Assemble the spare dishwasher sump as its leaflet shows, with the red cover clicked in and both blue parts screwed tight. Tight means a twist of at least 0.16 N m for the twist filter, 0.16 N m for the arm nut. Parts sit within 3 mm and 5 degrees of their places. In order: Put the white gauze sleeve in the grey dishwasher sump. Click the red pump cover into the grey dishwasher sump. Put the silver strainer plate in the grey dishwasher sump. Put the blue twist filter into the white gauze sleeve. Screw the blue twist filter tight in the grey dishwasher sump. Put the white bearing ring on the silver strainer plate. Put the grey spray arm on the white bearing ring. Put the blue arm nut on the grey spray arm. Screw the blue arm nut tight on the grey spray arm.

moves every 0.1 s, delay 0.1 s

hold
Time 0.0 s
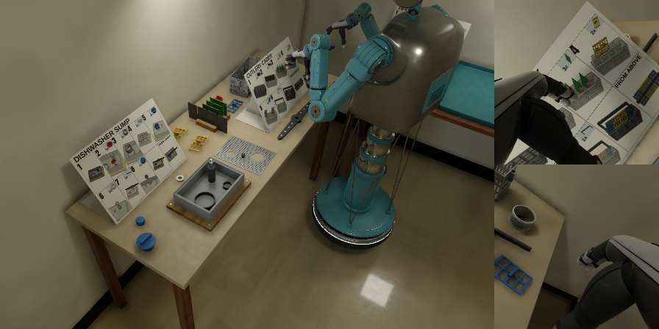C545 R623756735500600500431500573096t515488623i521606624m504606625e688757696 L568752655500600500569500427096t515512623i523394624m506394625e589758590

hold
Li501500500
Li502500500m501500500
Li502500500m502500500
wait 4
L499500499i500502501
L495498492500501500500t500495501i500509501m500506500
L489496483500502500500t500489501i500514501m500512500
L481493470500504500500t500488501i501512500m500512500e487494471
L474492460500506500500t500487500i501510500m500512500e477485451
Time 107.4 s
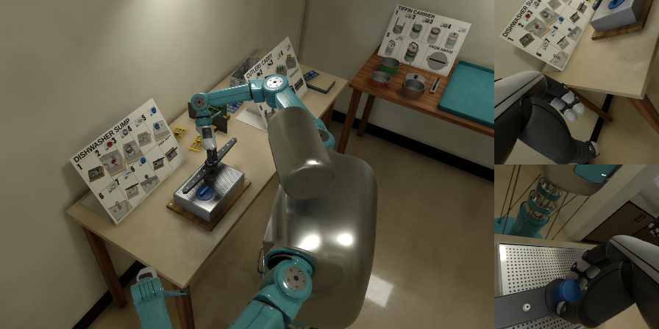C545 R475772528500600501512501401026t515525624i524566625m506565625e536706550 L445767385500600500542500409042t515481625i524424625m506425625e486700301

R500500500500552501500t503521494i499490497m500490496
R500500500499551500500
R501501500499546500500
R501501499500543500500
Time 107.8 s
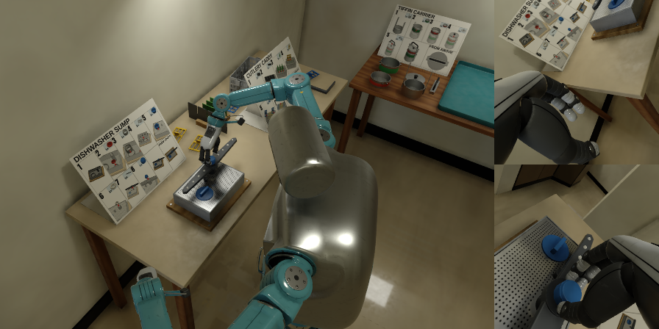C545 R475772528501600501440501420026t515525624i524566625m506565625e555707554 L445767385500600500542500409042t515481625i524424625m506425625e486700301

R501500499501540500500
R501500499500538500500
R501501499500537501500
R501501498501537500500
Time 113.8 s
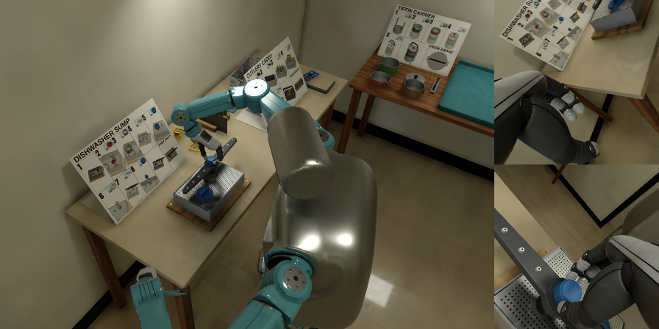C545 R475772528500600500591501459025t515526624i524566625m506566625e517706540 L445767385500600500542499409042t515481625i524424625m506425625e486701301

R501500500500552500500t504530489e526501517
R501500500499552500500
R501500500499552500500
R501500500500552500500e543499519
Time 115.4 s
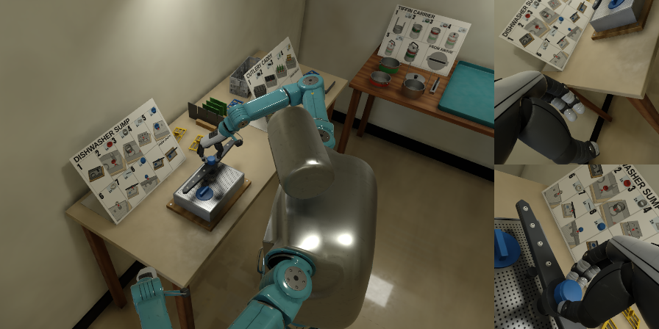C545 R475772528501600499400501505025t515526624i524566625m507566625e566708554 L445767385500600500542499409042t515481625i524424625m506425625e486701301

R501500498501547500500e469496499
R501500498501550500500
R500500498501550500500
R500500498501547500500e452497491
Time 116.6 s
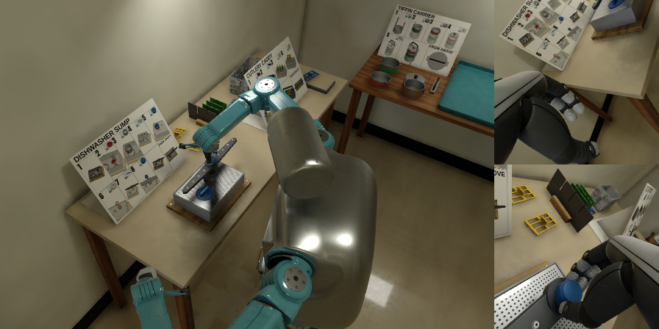C545 R475772528500600499525501597025t512526624i524566625m507567625e526707545 L445767385500600499542499409042t515481625i524424625m506425625e486701301

R501499499500512500500
Rt511530489
hold
hold
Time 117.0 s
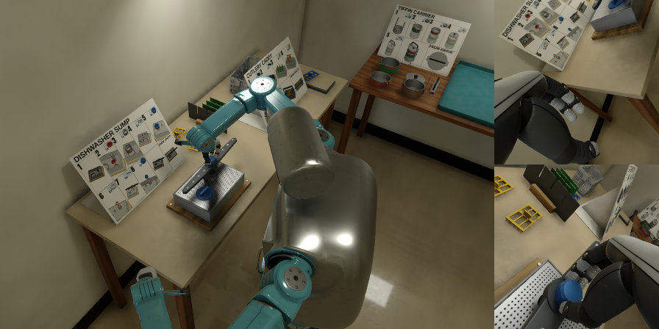C545 R475772528500600499539501592025t512527624i524566625m506566625e522705543 L445767385500600499542499409042t515481625i524424625m506425625e486701301

Rt507520494i498490497m500489496
Rt502505499i500497499m500497499
Rt500499500i500501500m500501500e499495499
Rt500499500i500501500m500501500
Rt500498500i499502500m500502500
Rt500498500i499502500m500502500
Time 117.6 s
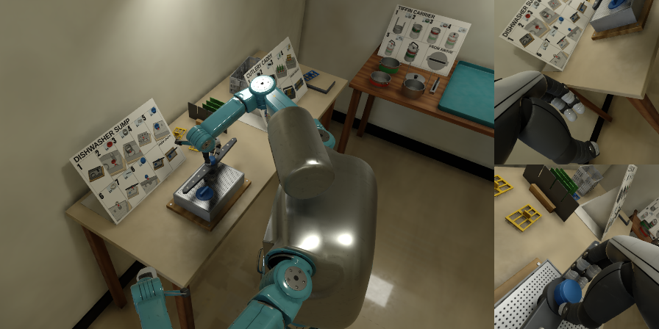C545 R475772528500600499539501592029t512525624i525568625m506568625e522704543 L445767385500600500542500409042t515481625i524424625m506425625e486700301

R500500500t501495500i499505500m500505500
Rt502496500i500505500m500504500
Ri500503500
Ri500499500
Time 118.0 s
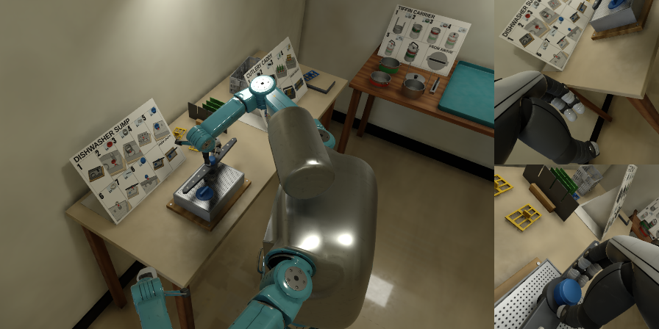C545 R475772528500600499539501592038t513521624i524573625m506573625e522704543 L445767385500600500542499409042t515481625i524424625m506425625e486701301

R500500500501497500500t501500501i500499500
R500500500501488500500e505493503
R500500500500477500500
R500500500500465500500
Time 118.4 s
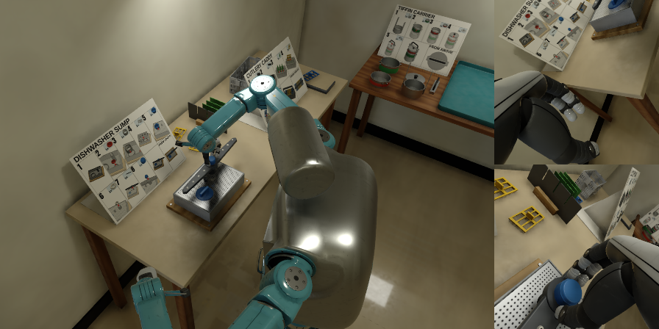C545 R475772528500600500532500595039t514520625i524573625m506573625e523703543 L445767385500600500542499409042t515481625i524424625m506425625e486701301

R500500500500457500500
R500500500499454500500
R500500500499456500500t501505500i500496500m501496500
R500499500500465500500t501506500i500495500m501495500
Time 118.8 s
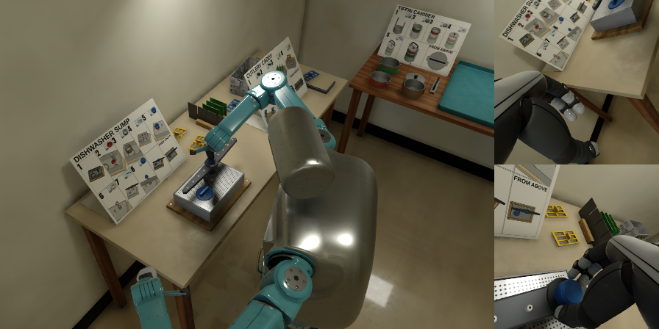C545 R475772528500600500474500597038t515520625i524573625m506573625e534702549 L445767385500600500542500409042t515481625i524424625m506425625e486701301

R501500500500476500500t500506500i500495500m500495500
R500500500500488500500t500506500i500495500m500495500
R500500500t500508498i499496499m500496499
Rt501519494i499491497m500491496
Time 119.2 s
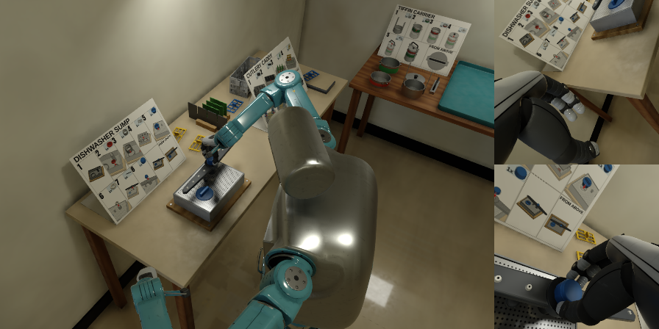C545 R475772528501600500440500580029t515525625i524569626m506569626e545703552 L445767385500600500542500409042t515481625i524424625m506425625e486701301

R500500500500503501500t503530488i498486495m499486493
R500500500500512501500t503531488i498485496m499485494
R500500500500521500500t504531488i498484496m499485494e479496494
R500500501500526499500
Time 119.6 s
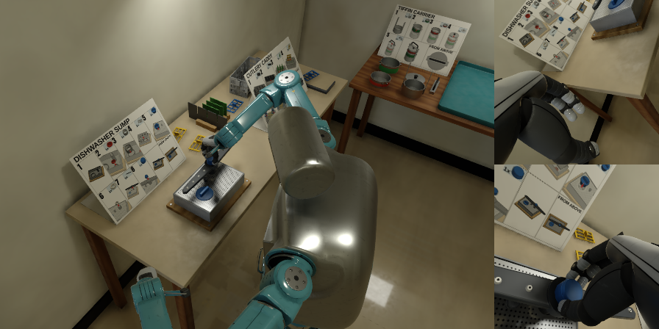C545 R475772527500600500446500584025t514528624i524568625m506568625e543704552 L445767385500600500542499409042t515481625i524424625m506425625e486701301

R500500501500528499500m499484494
R501500501500529500500t510531488e474498489
R500499500500529500500
R500499500500529500500t514531488i496486495
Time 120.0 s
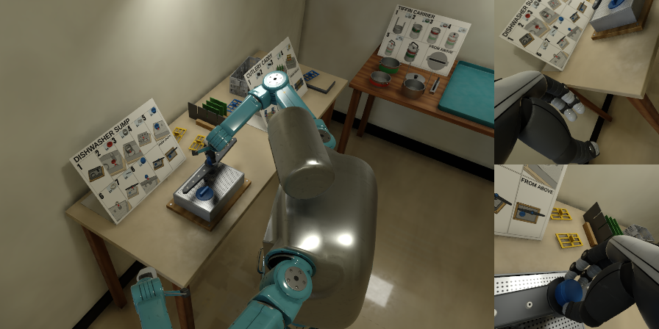C545 R475772528500600500482500598023t508529623i526566625m505567625e532702548 L445767385500600499542499409042t515481625i524424625m506425625e486701301

R500499500500528500500
R501499500500526499500t518531488m500484493
R502500500500521499500
R501499500500512500500t519530488i495485495
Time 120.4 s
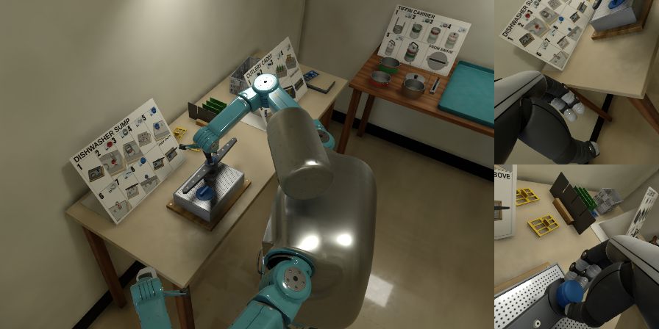C545 R475772528500600500521500598022t506529623i526566625m506567625e524704545 L445767385500600499542499409042t515481625i524424625m506425625e486701301

Rt518530488m500488495
hold
Rt519531487i496483494
Rt513521494i497489497m500492497
Rt503505499i499497499m500498499
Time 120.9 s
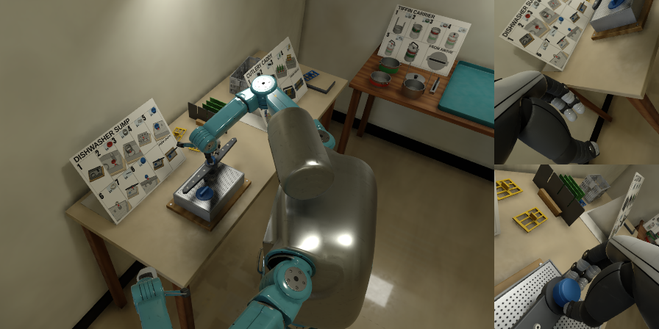C545 R476772528501600500531500595022t507529623i524567625m506565624e523704544 L445767385500600500542500409042t515481625i524424625m506425625e486701301

Rt500499500i500501500m500501500
Rt501499500i500501500m500501500
Rt501498500i500502500m500502500
Rt502498500i500502500m500502500
Rt504492500i500507500m500507500
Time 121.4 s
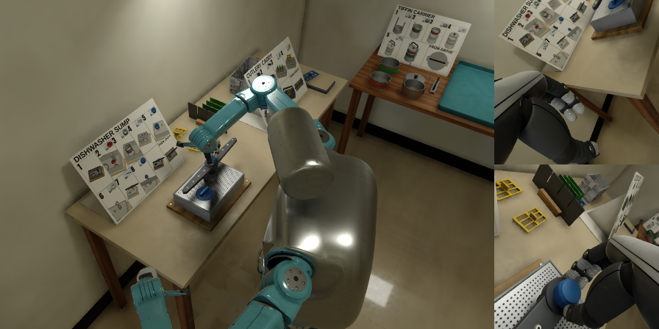C545 R476772528500600500532500595028t506526623i525570625m506568625e523704544 L445767385500600500542499409042t515481625i524424625m506425625e486701301

Rt507491501m500509500
Rt506494501i499503500m500505500
R500500500t504499501i499499500
hold
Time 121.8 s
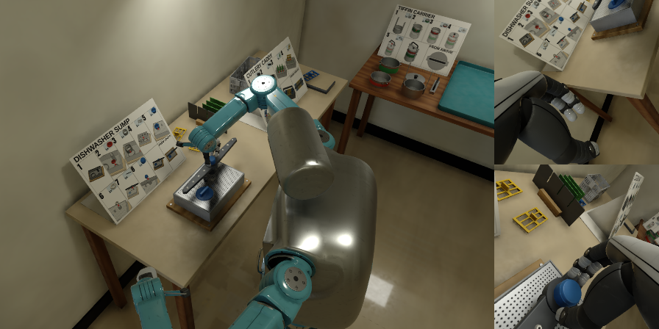C545 R475772528500600500532500595042t513518624i524575625m506575625e523704544 L445767385500600500542499409042t515481625i524424625m506425625e486701301

Rt501501500m500499501
R500497500
R500489500t501500500e501492500
R500480501500498500500e503482500
R500474506500492500500e511478504
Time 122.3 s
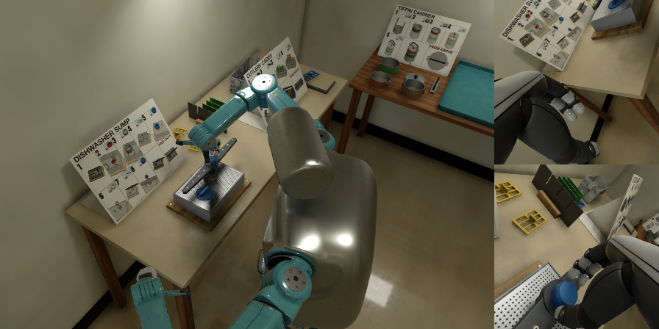C545 R475769528500600500531500595040t515519624i524574625m506574626e523703544 L445767385500600500542500409042t515481625i524424625m506425625e486701301

R499474511500484500500t500496500i500504500m500504500e518484508
R499480518500476500500t500491500i500510500m500509500e529491514
R503488522500470500500t500486500i500514500m500514500e540498518
R515492522500466500500e555505522
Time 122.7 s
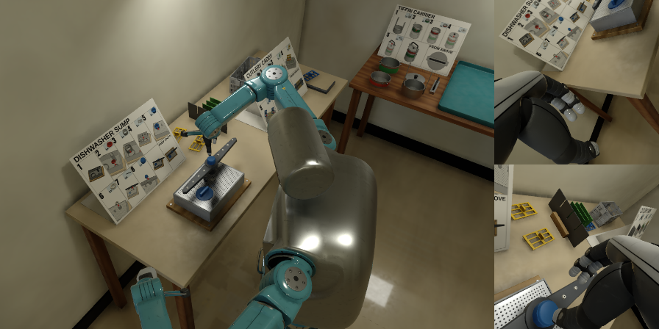C545 R475759533500600500504500600053t515513625i524581625m506581626e531696547 L445767385500600500542500409042t515481625i524424625m506425625e486701301

R524494518500464500500e566513520
R523495512500463500500i500502500e567518515
R519497508500462500500
R517498506500462500500
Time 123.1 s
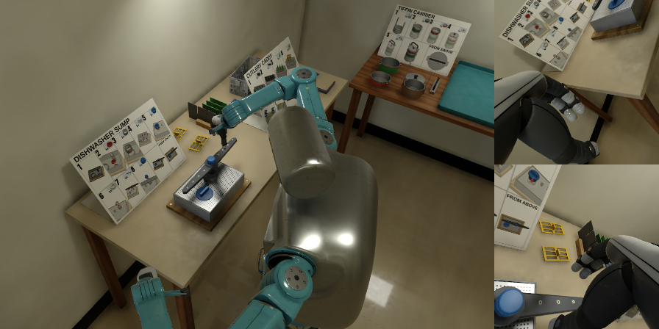C545 R484757540500600500452500588070t515505624i524589625m506589626e556700554 L445767385500600500542500409042t515481625i524424625m506425625e486700301

R519497505500461500500
R521497505500461500500e557528489
R522498505500461500500e551527486
R523498505500461500500e541524484
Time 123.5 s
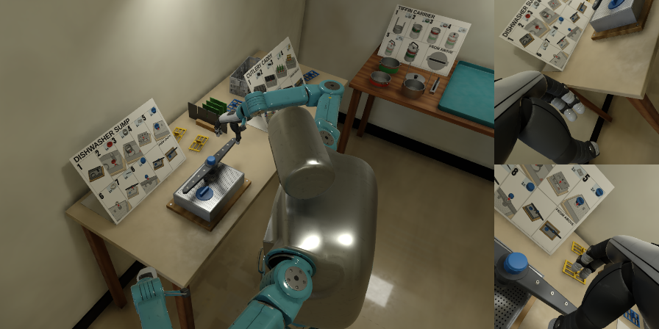C545 R492756542500600500412500548070t515504624i524589625m506589626e582711551 L445767385500600500542500409042t515481625i524424625m506425625e486701301

R523498506500464500500e532519485
R519497505500471500500
R514499503500479500500
R507500501
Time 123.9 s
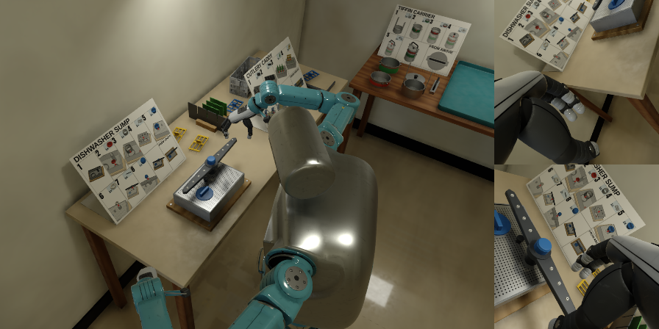C545 R501755544499600500400499503070t515504624i524589625m506589626e596719545 L445766385500600500542500409042t515481625i524424625m506425625e486700301

R502500500500497499500
R500500500
hold
hold
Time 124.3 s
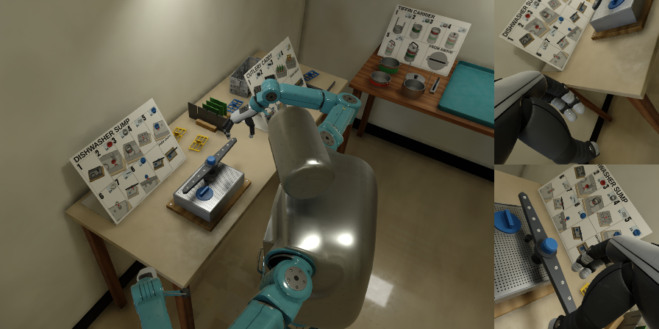C545 R502755544500600500400500497070t515504624i524589625m506589626e597720544 L445767385500600500542499409042t515481625i524424625m506425625e486700301

hold
hold
hold
hold
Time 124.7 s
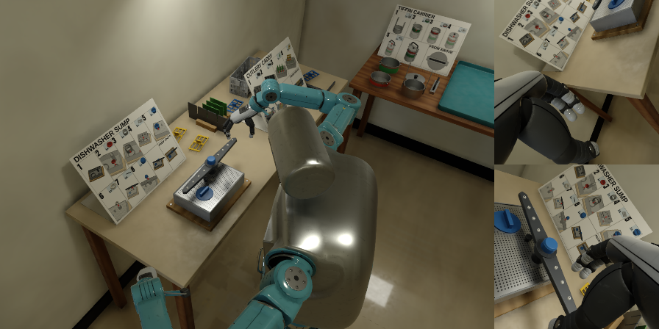C545 R502755544500600500400500497070t515504624i524589625m506589626e597720544 L445767385500600500542500409042t515481625i524424625m506425625e486700301

hold
hold
hold
hold
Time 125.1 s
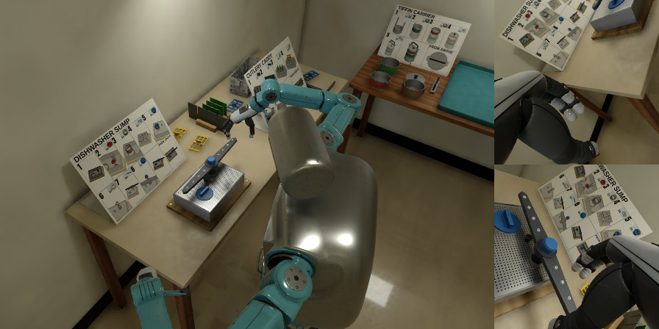C545 R502755544500600500400500497070t515504624i524589625m506589626e597720544 L445767385500600500542500409042t515481625i524424625m506425625e486700301

done
